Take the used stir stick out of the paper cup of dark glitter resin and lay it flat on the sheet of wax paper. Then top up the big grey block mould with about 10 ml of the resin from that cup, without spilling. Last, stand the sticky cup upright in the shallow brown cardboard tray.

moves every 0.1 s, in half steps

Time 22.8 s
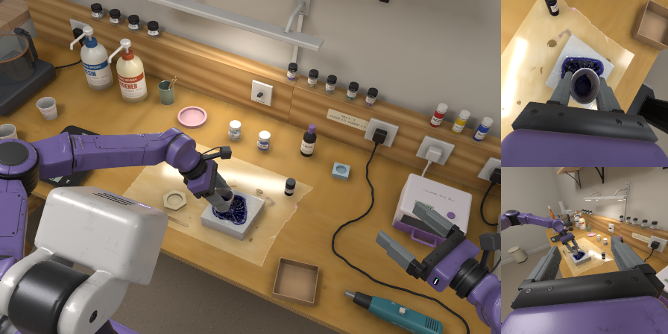C549 R576668367438507578578498563094e594674242 L496735424555584498496500400046e395667387

L500500500500498492500
L500500500
hold
hold
hold
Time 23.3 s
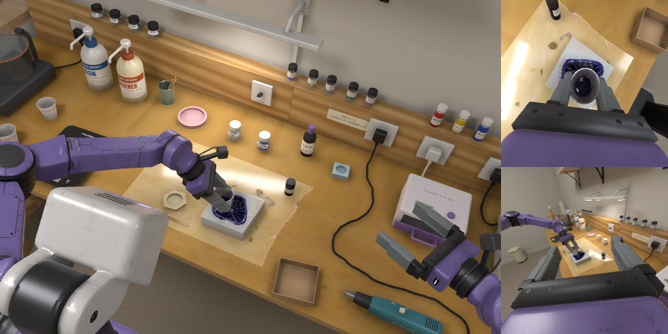C549 R576668367438507578578498563094e594674242 L496735425558582498497500400046e393668386

hold
hold
hold
hold
hold
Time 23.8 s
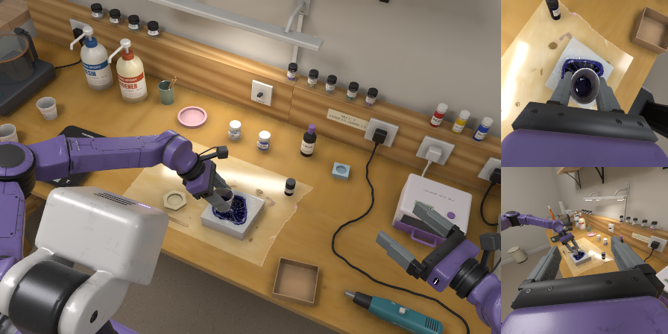C549 R576668367438507578578498563094e594674242 L496735425558582498497500400046e393668386

hold
hold
hold
hold
hold
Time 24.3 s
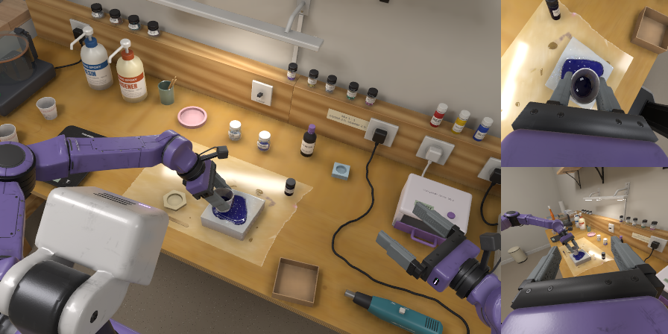C549 R576668367438507578578498563094e594674242 L496735425558582498497500400046e393668386

hold
hold
hold
hold
hold
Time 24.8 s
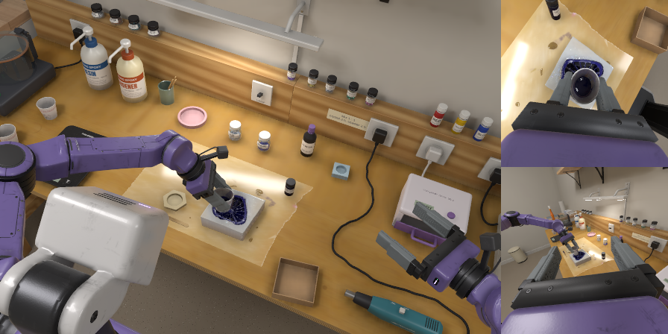C549 R576668367438507578578498563094e594674242 L496735425558582498497500400046e393668386

hold
hold
hold
hold
hold
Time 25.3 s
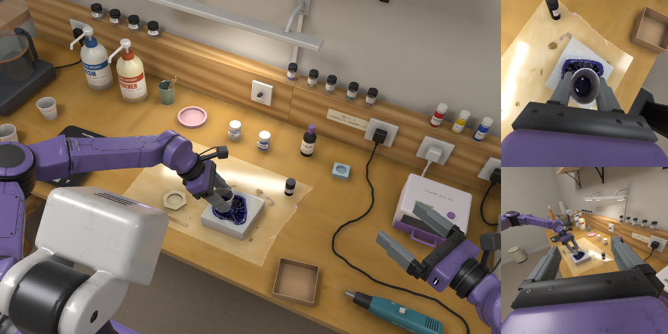C549 R576668367438507578578498563094e594674242 L496735425558582498497500400046e393668386

hold
hold
L501500498
L506500492500498500500
L516500483500496500500
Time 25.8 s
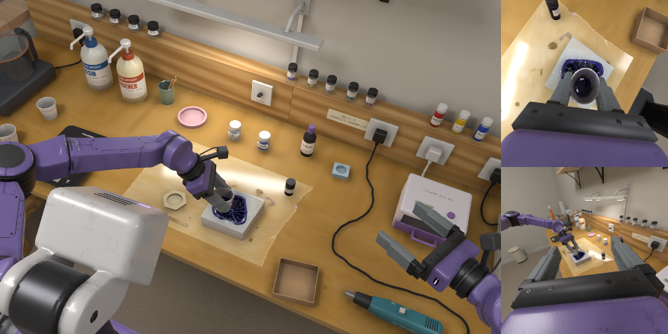C549 R576668367438507578578498563094e594674242 L496736424558582498497500400046e393668386

L532500466500490500500
L551500451500484500500
L567500434500478500500
L580498421500476500500
L587498415500474500500
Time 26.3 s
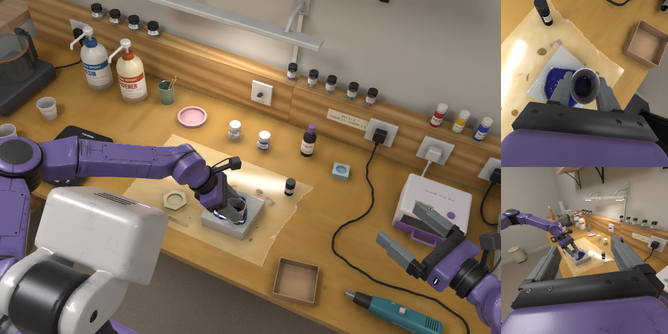C549 R576668367438507578578498563094e594674242 L505736415557582504507500400046e398664387

L590498410500472500500
L592498409500470500500
L592498409500470500500
L591498407499470498500
L589500408499472498500
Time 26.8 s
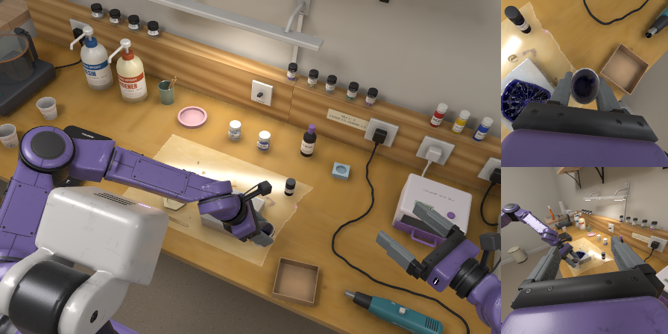C549 R576668367438507578578498563094e594674242 L523735398555582515526500403046e415657388

L590502410499472498500
L586502413499474498500
L578506421500478500500
L566510431500484500500
L549512450
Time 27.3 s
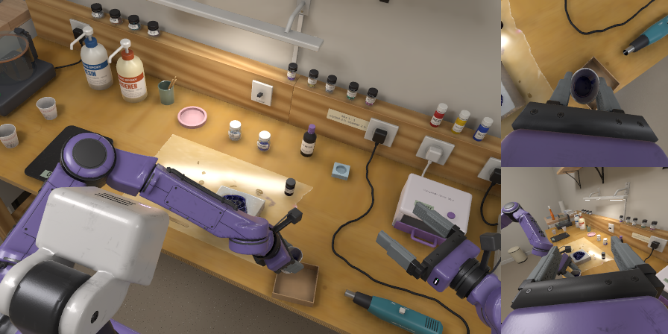C549 R576668367438507578578498563094e594674242 L539736382552582523541500409046e435657384

L532510466
L518506481
hold
hold
hold
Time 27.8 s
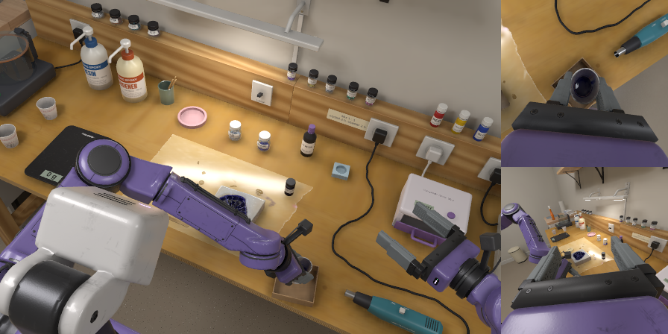C549 R576668367438507578578498563094e594674242 L543738378552582524542500409046e440658382

hold
hold
L500506500
L500514500
L500526500
